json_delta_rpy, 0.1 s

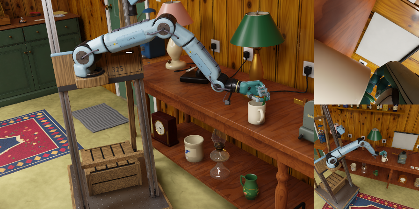R 683 673 881, 97 17 -19, -17 99 0, 2, tips 18 34 107, 19 56 108, 6 44 65, -10 43 57, -22 41 52. Camera 2133 -205 1576, -90 23 -38, 28 96 -8

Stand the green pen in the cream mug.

{"arm": {"index": {"index_x": -0.1, "index_y": 0.9, "index_z": -0.1}}}
